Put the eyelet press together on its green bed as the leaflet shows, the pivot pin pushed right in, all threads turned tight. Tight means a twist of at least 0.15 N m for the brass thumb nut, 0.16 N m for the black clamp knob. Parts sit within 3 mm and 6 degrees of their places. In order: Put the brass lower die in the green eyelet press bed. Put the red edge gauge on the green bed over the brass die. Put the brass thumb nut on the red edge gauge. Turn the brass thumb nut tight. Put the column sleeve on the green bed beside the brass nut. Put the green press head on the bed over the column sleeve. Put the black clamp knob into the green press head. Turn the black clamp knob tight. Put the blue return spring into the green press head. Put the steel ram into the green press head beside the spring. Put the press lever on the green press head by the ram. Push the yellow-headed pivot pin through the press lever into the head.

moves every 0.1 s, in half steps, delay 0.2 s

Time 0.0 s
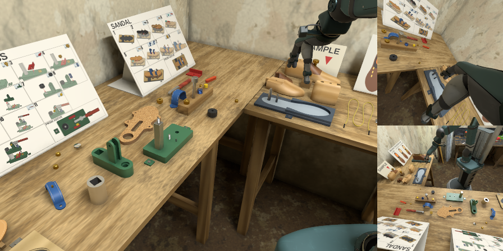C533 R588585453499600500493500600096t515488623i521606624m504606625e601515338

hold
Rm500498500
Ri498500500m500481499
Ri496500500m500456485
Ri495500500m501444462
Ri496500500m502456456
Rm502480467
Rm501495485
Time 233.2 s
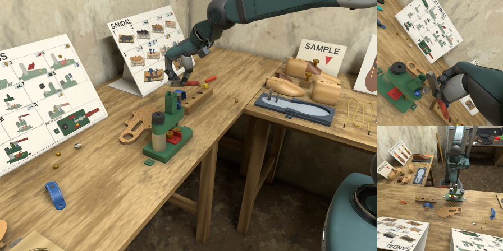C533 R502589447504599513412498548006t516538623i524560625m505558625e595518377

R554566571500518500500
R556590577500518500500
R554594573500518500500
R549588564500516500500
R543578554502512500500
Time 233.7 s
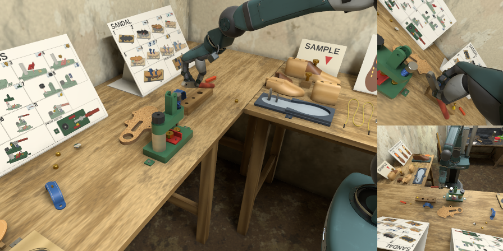C533 R515605465506599512421498561006t516538623i524560625m505558625e593520384

R532564542502508500500
R524550531500506500500
R515528517500504500500
hold
hold
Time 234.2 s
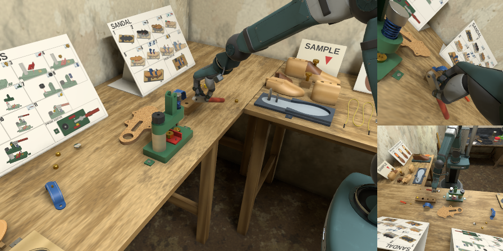C533 R523621475507599511426498567006t516538623i524560625m505558625e590524392

hold
R500512500
R500524500
R500530500
R500530500
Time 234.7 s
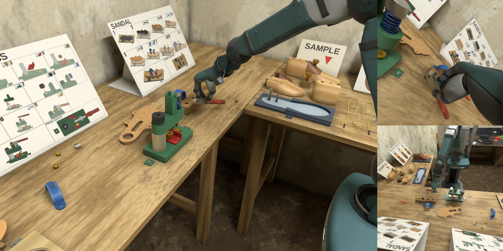C533 R523623475507599512426498567006t516538623i524560625m505558625e589525393

R500530500
R500530500
R500532498
R500530498
R498528500
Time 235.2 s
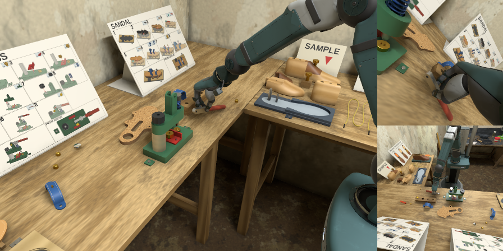C533 R523632475507599512426498567006t516538623i524560625m505558624e587527397

R498526500t499512495i499494498m501493496
R500516500
R500506498m501494497
Rt499515494i499493498m500493497
Rt500517493i499492497
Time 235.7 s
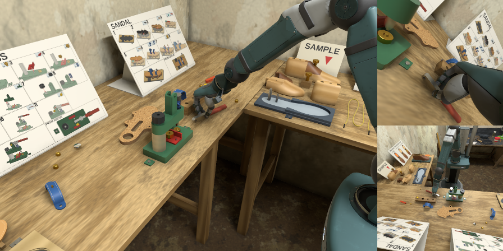C533 R523636475507599512426497567007t516537623i523560625m507558623e585529399

R498498498t500520492i499491497m499491496
R498474498
R498444496t500516494i499493498m499492497
R493410488500498502500t500513495i499495498m499494497
R485392479500496502500
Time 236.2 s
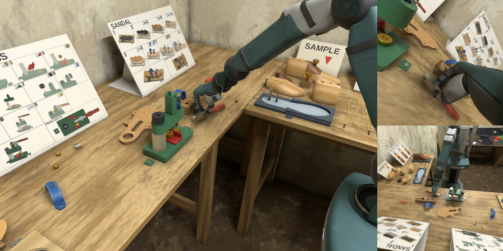C533 R523631475507599512426498567006t516537623i524559625m507558624e587527396

R474384467498494500500t500515494i498494497m500492496
R466386456498492500500t501517493i498492497m500491495
R457394442498488502500t501519492i498491497m500490495
R449408432498486502500
R444430429496486502500
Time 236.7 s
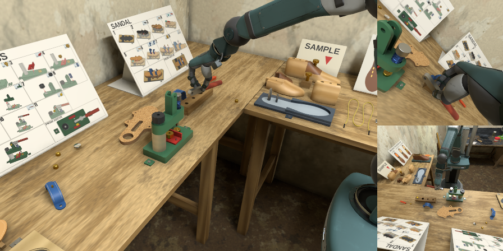C533 R515602465505599512421497562006t516537623i523560625m507558624e594519383

R446452431496486500500
R453474440498486500500
R462494452498490502500
R477502473498494502500
hold
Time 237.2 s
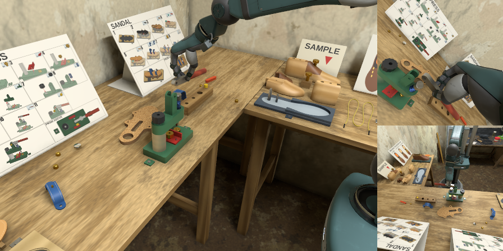C533 R503590449503599510414498552006t516537623i523560625m507558624e595518377

R498498496
hold
hold
R500500500500500500500
hold
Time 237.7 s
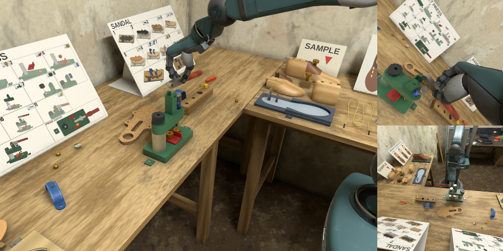C533 R502590447503599510414498551006t516537623i523560625m507558624e594518377

R500502500
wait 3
Rt502519492i499492497
hold
hold
R498502496510494507500
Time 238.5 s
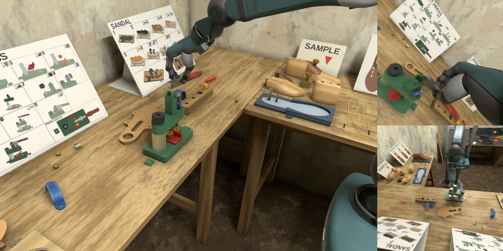C533 R502591447503599510414498551006t516537623i523560625m507558624e594518377

R498506492521490515500
R502508492523492521500
R506506494519498523500
R506506496511500517500
R504504496
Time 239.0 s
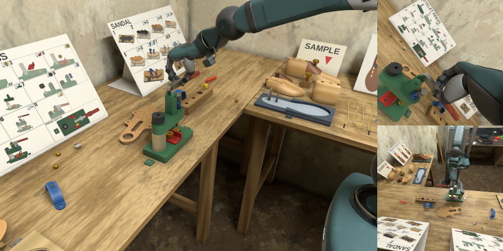C533 R501592447489596525413478545006t516538623i523560625m507558624e599516373

R502504498500500500500
R502504498
R504504500498500496500
R502502500496500492500
R498502502491500486500
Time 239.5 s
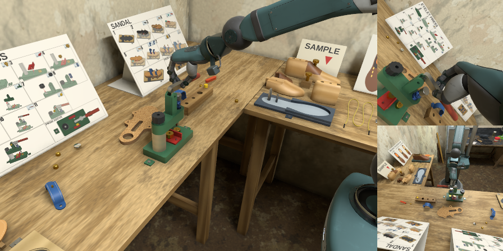C533 R502593446487596526414476545006t516538623i523560625m507558624e600516373

R494504504487500481500
R492506506485498477500
R492508504485498477500
R496510502489500485500
R498510502494502494500
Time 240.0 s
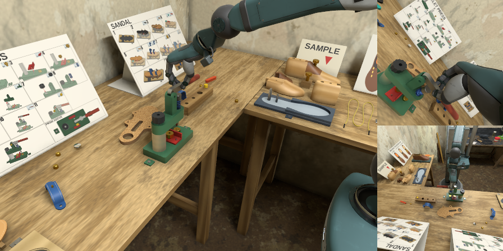C533 R501595446504599515411497545006t516537623i523560625m507558624e594518377

R498508502
R498508502500500500500
R500506502
R500504500
R500504500
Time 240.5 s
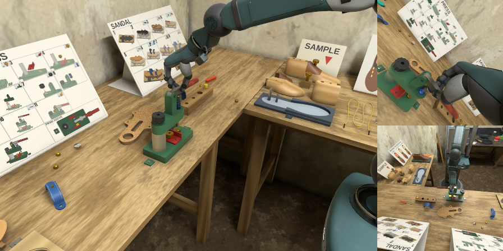C533 R501597447507599512411500546006t516537623i523559625m507558624e592519379

Rt503520492m498490496
hold
hold
Rt501510496i499496499m500495498
Rt501500500i500499500m501500500
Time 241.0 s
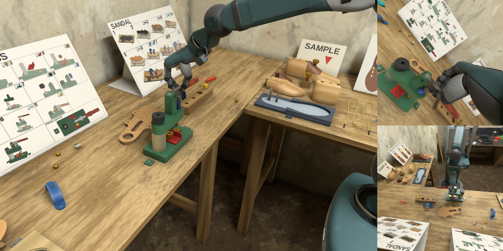C533 R501597447506599512411500546006t516537623i523559625m506558624e592519379

Rt500498500i500502500m501502500
Rt500496500i500504500m501504500
Rt500493500i500507500m500507500
Rt499491501i500507501m500507501
Rt499494501i500504500m499505501
hold
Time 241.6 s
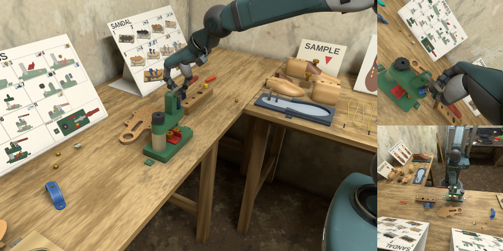C533 R501598447507599512411500546018t516531623i523565625m507564624e592519379

hold
hold
hold
R500486500
R500472500
R500466500t500499500
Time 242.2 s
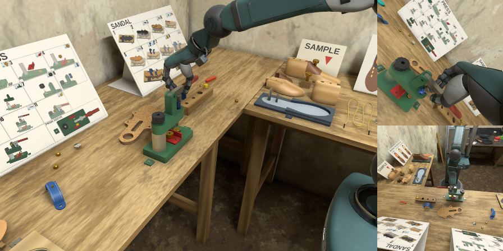C533 R501597447507599512411500546025t515527624i523567625m506567625e592519379

R500468500
R500480500
R502492500
hold
hold
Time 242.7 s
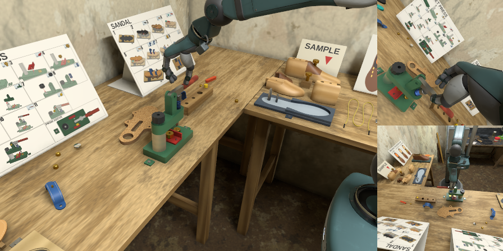C533 R501591447507599512411500546026t515526624i523567625m506567625e593518378

hold
Rt500496501i500506502m500497498
Rt500485502i498518503m499484486
Rt500472501i495529501m499476467
Rt500468499i494530498m499480456
Rt500474497i494522496m501492465
Rm501499484
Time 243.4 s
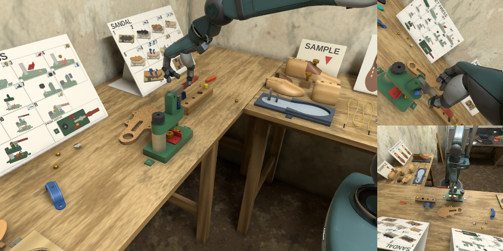C533 R501591447507599512411500546045t515508626i520589628m505547603e593518378

Rm501500495
Rm500500497
R500500504t500510501i499495501
R507498528504500498500t500516501i499489501
R517500553506502498500t500516501i499488501
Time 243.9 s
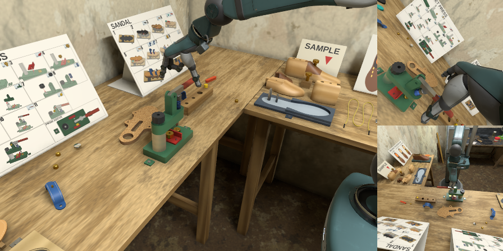C533 R501591447507599512411500546071t515488623i516605624m506543576e593518378

R526514581510502498500t500512500i500487500
R533528600512502495500t500513500i500487500
R538540612512504493500t500514500i500487500
R540548618514504493500t500514500i500487500
R540552618514502495500t500511500i500488500
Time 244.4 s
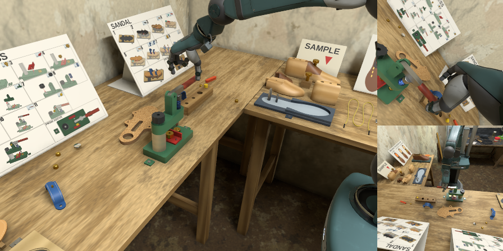C533 R507594466510598519412500548039t515510624i515586625m506543575e590522387

R540554616514504495500t501500500i501497500
R538558616512504493500t501508499i501490499m500500497
R538560612510504494500t500502500i500496500m500501500
R535558600508504496500
R530552585508504498500t500505499i500494499m500500501
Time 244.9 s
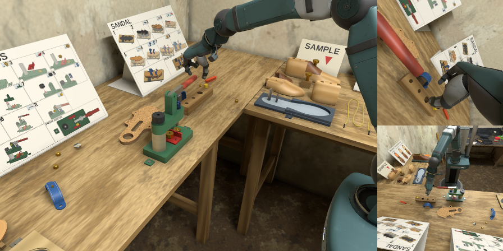C533 R517609497517594528414500551020t516522624i516572625m506543573e584532404

R523544567506504498500t500499500i500501500
R516536549502504500500t501508499i501492499m500500499
R509520528502502500500t500498501i500503501m500500501
hold
Ri499504501m500500501
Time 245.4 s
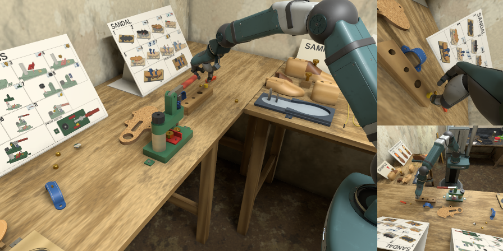C533 R524621516520593531416500554013t516527624i516567625m506544573e582542415

hold
hold
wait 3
R506516504500502500500t500502500i500497500
R512532509498504500500
R513536511
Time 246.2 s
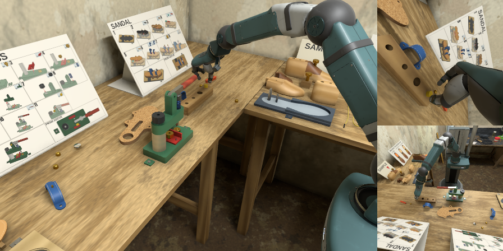C533 R524621516520593532416500554018t515524625i515570626m506544575e582542416

R508530508500502500500
R504516504
hold
hold
hold
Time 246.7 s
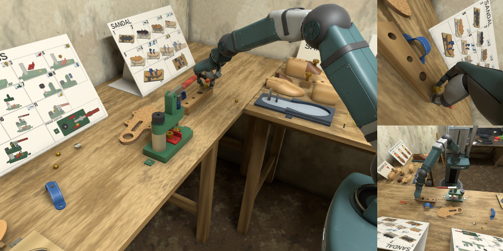C533 R527628518521593531417500556015t515526625i515567626m506544574e582545418

Rt500506500i500494500
hold
Rt500506500i500493500
Rt500506500i501493500
Rt500505500i501493500
Rt499501499i500497499
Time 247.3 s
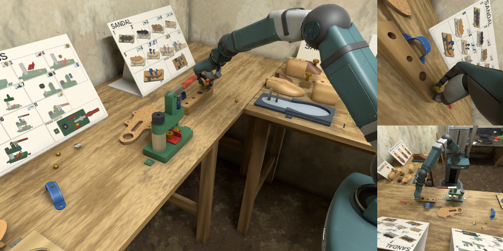C533 R527628518521593531417500556005t516532625i516561626m506544574e582545418

Rt500507498i501491497m500500499
Rt501514495i502486494m500500497
R500500500t502518494i503482493
Rm500500497
Rt501518494i503482493m500500497
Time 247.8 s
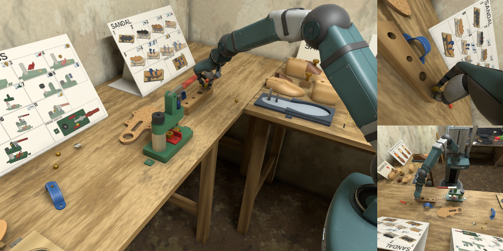C533 R526628518521593531417500556002t515534624i516558626m506544572e582545418

Rm500500497
Rm500500497
hold
Rt502518494m500500497
R500484500
R500458500
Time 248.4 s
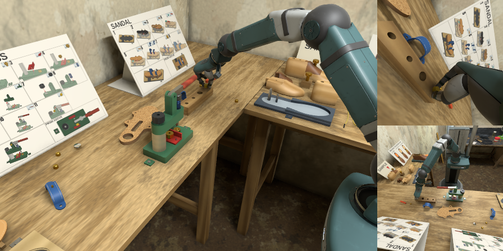C533 R526628518521593531417500556002t515534624i516558626m506544568e582545418

R500430496500502502500m500500497
R499406488496508506500
R497398474491520516500
R496404456485532529500m500501498
R495420442480540535500
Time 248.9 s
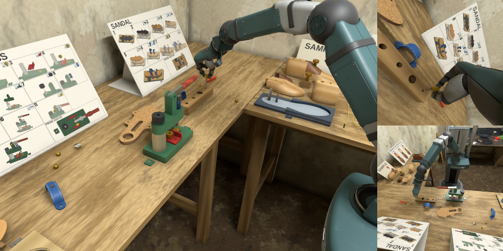C533 R526612516519594528419498559002t515534624i516558626m506544564e585538412

R495438436478544539500
R495456436476546539500
R495466434476546541500
R495472432476544539500
R495476432474544539500
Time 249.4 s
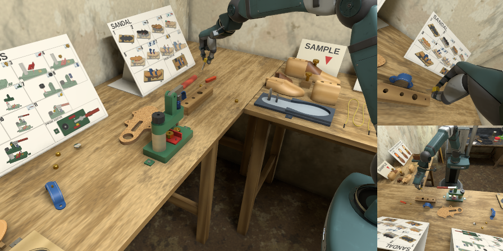C533 R524594500491599508451489587003t515534624i516558626m506545563e592526397

R495482432474544541500
R495486430474544541500
R494490428472542541500
R494494426470542542500
R492496426470540540500
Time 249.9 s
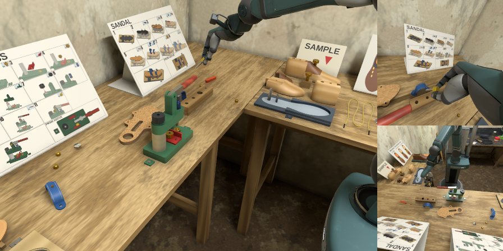C533 R521589480454589497493500600003t515534624i516558626m506545563e599518383

R492498424470540540500
R490504422468540542500
R488506421466538542500
R488508421464536540500
R488512421462536540500
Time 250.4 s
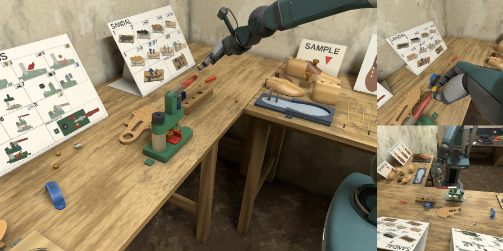C533 R518587460423563499525531592003t515534624i516558626m506545563e607515369

R488518419462534540500
R486522417460532538500
R484528417458532536500
R484540419458528534500
R483542439467522526500
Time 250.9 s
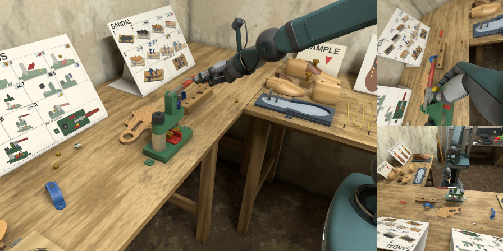C533 R514591439406532511532570564003t515534624i516558626m506545563e614514362

R482538467481512515500
R483526487490504506500
R490512495t503518494i503483494
hold
hold
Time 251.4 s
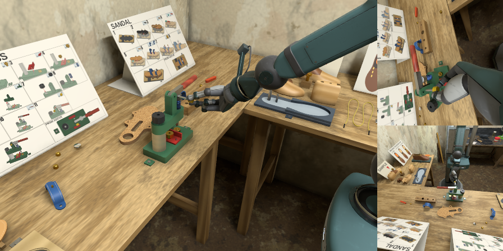C533 R510599429404519519526586543003t515534624i516558626m506545563e612514363

hold
hold
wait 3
R496498502498502500500
R492498502496502500500
R492500502
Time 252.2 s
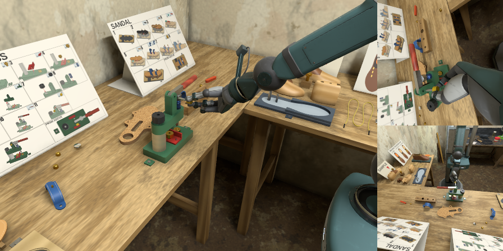C533 R510599429404519519526587543003t516534624i516559626m506545563e611514363

R492500504
R490500504
R490500506
R490500506
R490500506
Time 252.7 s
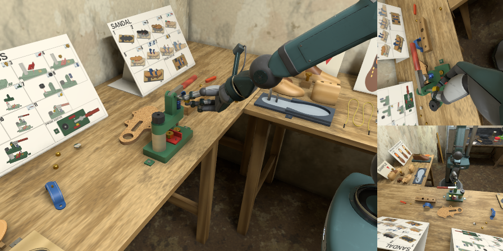C533 R507599430404519520526587541003t516534624i516559626m506545563e609514365

R490500504
R492500504
R494500504
R498500502
hold
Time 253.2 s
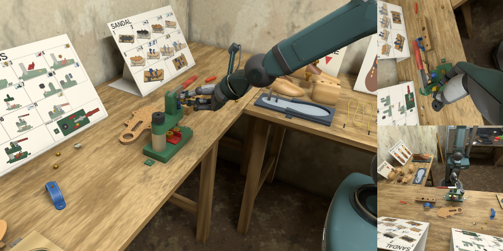C533 R505599431404519519526587541003t516534624i516559626m506545563e607514366

hold
hold
R496500504
R490500506
R488500507
R490500506
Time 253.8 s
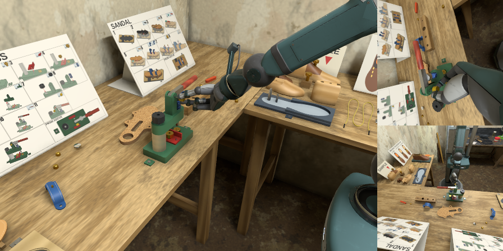C533 R504599432404519519526587541003t516534624i516559626m506545563e606515367

R492500504
R494500504
hold
hold
hold
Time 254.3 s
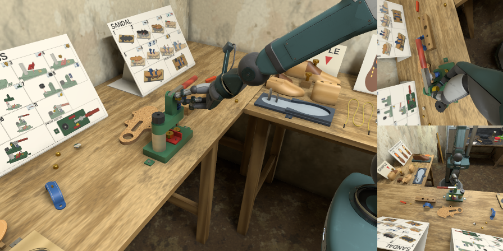C533 R502599433404520519526587541003t516534624i516559626m506545563e604515368

Rt501509497i502491497
Rt500499500i500499500
Rt500498500i500502500
Rt500496500i499504500
Rt500492500i499509499m500500502
Rt500492500i499509499m500498506
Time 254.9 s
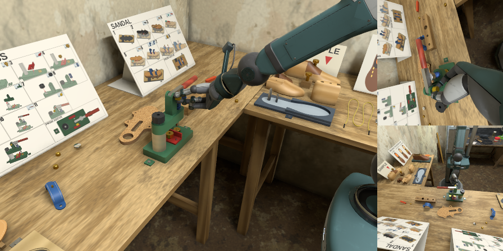C533 R502599433404519519526587541006t516532625i516560626m506545563e604515368

Rt500496500i500505500m500499504
Ri500501500m500499507
Rt500501500m500500505
Rm500500505
hold
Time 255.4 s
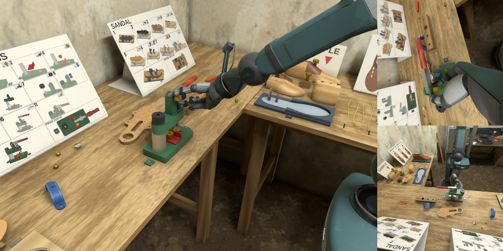C533 R502599433404519519526587541015t516525625i515568626m507544569e604515368

Rm500500502
Rm500500502
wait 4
R521490487502498500500t500490500i500510500
R545480474506494496500
R552466465519478485500
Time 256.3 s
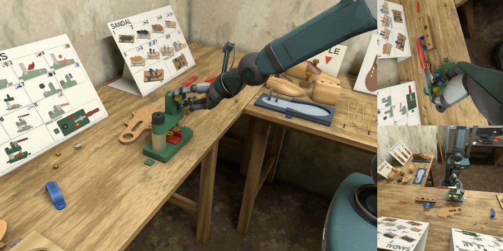C533 R502599433404519519526587542015t516526625i515568626m507543574e606515367

R542460468535462474500
R527464475540454468500
R515472481542452468500
R503480486540450468500
R495484486540448466500
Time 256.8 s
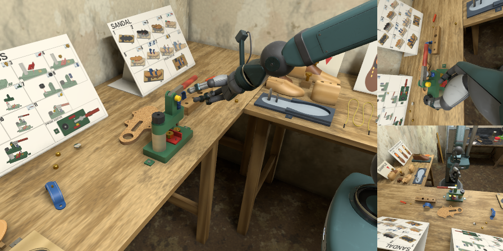C533 R513591424407536499525567570029t516516625i515578626m507544574e620514357

R491486488540448468500
R488488491541446470500
R484492491541446470500
R482494491539446470500
R480496491539446470500
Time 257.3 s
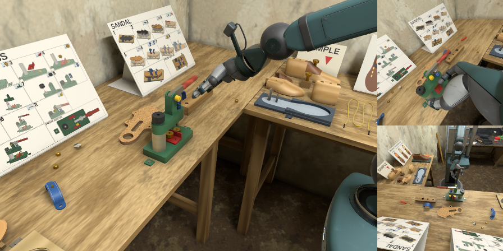C533 R512588421429567478499531595030t516516625i515578626m507544574e620514358

R478498491539444470500
R476502491539444472500
R474504491537444474500
R472506493537444474500
R470508494537442474500
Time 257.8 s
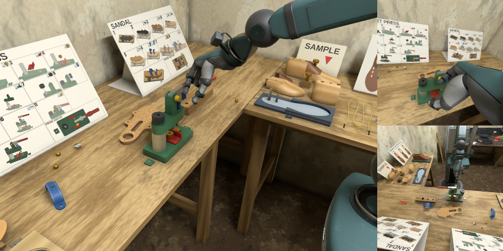C533 R508589419464591478454503589030t516516625i515578626m507544574e613514362

R466512494537442476500
R464516496537442476500
R458524498537440476500
R450532503537442478500
R442544509531450482500
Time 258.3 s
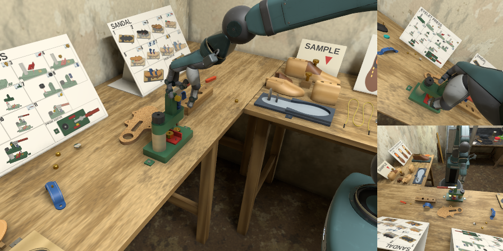C533 R500592419494600500414495551030t516516625i515578626m507544574e602515368

R441552515525460487500
R457554514514478493500
R478548507506492498500
R494528502
hold
